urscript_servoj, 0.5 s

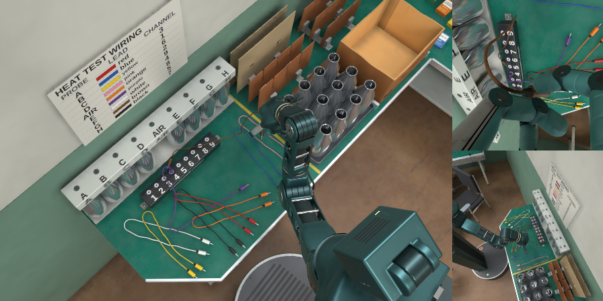R joints 42 42 123 15 -112 -165, 471 -260 328, 32 10 -94, -75 63 -18, 24, tips 0 30 107, 14 8 136, -13 8 136. Torso joints 646. Base. Camera 190 252 1505, 24 -30 -92, -77 -64 1
servoj([0.7337, 0.7301, 2.1433, 0.2666, -1.9632, -2.8747])
rq_move(214)
set_thumb([0.000, 0.030, 0.107])
set_index([0.014, 0.008, 0.136])
set_middle([-0.013, 0.008, 0.136])
set_torso([0.646])
set_base([0.000, 0.000, 0.0000])

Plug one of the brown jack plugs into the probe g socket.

servoj([0.9201, 0.8554, 2.2719, 0.5616, -1.9663, -2.9194])
rq_move(243)
set_thumb([0.000, 0.029, 0.106])
set_index([0.004, 0.003, 0.129])
set_middle([-0.004, 0.003, 0.130])
set_base([0.000, 0.000, 0.0003])
